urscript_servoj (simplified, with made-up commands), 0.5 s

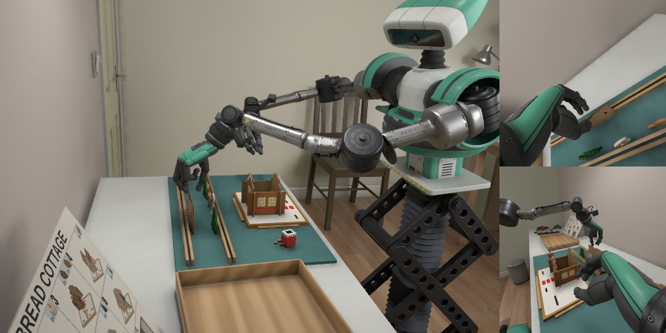R joints 54 71 -60 90 147 -58 -45, 468 -227 967, -26 65 -72, 71 63 31, 19, tips 15 30 125, 24 64 125, 6 64 125, -10 40 66, -21 39 60. L joints 72 0 -50 48 23 -70 38, 697 14 939, 0 0 -100, -100 -2 0, 19, tips 15 -30 125, 24 -64 125, 7 -63 125, -10 -40 66, -21 -39 60. Torso joints 274. Base. Camera 788 1154 1387, -20 -93 -32, -98 20 5
right: servoj([0.9355, 1.2418, -1.0401, 1.5727, 2.5576, -1.0162, -0.7801])
right: rq_move(204)
right: set_thumb([0.015, 0.030, 0.125])
right: set_index([0.024, 0.064, 0.125])
right: set_middle([0.006, 0.064, 0.125])
right: set_ring([-0.010, 0.040, 0.066])
right: set_little([-0.021, 0.039, 0.060])
left: servoj([1.2609, -0.0006, -0.8718, 0.8385, 0.4054, -1.2278, 0.6698])
left: rq_move(205)
left: set_thumb([0.015, -0.030, 0.125])
left: set_index([0.024, -0.064, 0.125])
left: set_middle([0.007, -0.063, 0.125])
left: set_ring([-0.010, -0.040, 0.066])
left: set_little([-0.021, -0.039, 0.060])
set_torso([0.274])
set_base([0.000, 0.000, 0.0000])

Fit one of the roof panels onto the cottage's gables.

right: servoj([0.9353, 1.2414, -1.0401, 1.5717, 2.5581, -1.0169, -0.7806])
right: rq_move(205)
right: set_ring([-0.010, 0.040, 0.065])
right: set_little([-0.021, 0.039, 0.059])
left: servoj([1.2678, -0.0192, -0.8745, 0.7887, 0.3901, -1.2068, 0.6898])
left: rq_move(206)
left: set_thumb([0.015, -0.029, 0.125])
left: set_middle([0.007, -0.064, 0.125])
left: set_ring([-0.010, -0.040, 0.065])
set_base([0.000, 0.000, 0.0002])
